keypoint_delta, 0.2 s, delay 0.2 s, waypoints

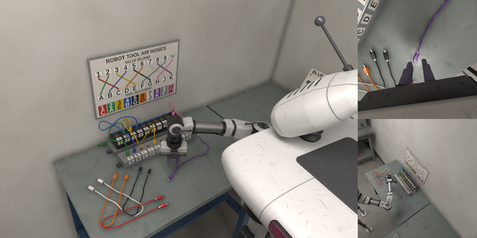R 28 943 926, 0 100 -1, 100 0 4, 24. Base. Camera 1025, 3 60 80, 100 -6 0

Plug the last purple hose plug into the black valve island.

R504501514494500491492500467 B500500500
